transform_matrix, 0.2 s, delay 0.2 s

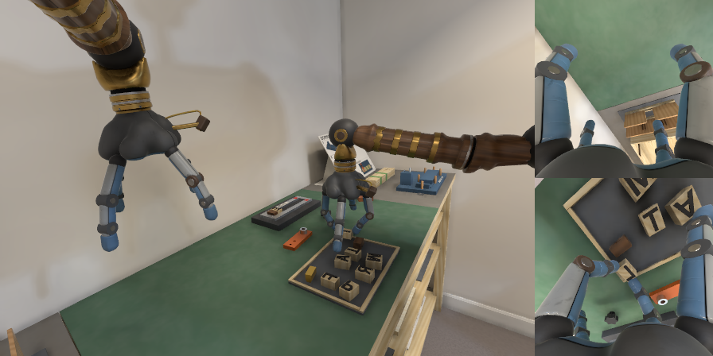R 519 -236 46, 0 0 -100, 100 6 0, 31, tips 0 -25 178, 136 0 166, 0 25 178, -140 0 162. L 760 193 248, 4 -8 -100, -98 -18 -2, 195, tips 0 110 179, 110 0 179, 0 -110 179, -110 0 179. Base. Camera 343 473 401, 51 -83 -25, -86 -50 -10
right matrix: -0.064 0.998 -0.001 0.519 0.998 0.064 -0.002 -0.236 -0.002 -0.002 -1.000 0.046; gripper: 0.031; thumb: 0.000 -0.025 0.178; index: 0.136 0.000 0.166; middle: 0.000 0.025 0.178; ring: -0.140 0.000 0.162
left matrix: 0.180 -0.983 0.037 0.760 -0.980 -0.182 -0.080 0.193 0.085 -0.022 -0.996 0.248; gripper: 0.195; thumb: 0.000 0.110 0.179; index: 0.110 0.000 0.179; middle: 0.000 -0.110 0.179; ring: -0.110 0.000 0.179
base: 0.000 0.000 0.000

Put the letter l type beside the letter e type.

right matrix: -0.549 0.794 0.262 0.558 0.818 0.575 -0.030 -0.250 -0.175 0.197 -0.965 0.109; gripper: 0.016; thumb: 0.000 -0.010 0.170; index: 0.131 0.000 0.170; middle: 0.000 0.004 0.167; ring: -0.128 0.000 0.170
left matrix: 0.180 -0.983 0.038 0.760 -0.980 -0.182 -0.080 0.193 0.085 -0.023 -0.996 0.248
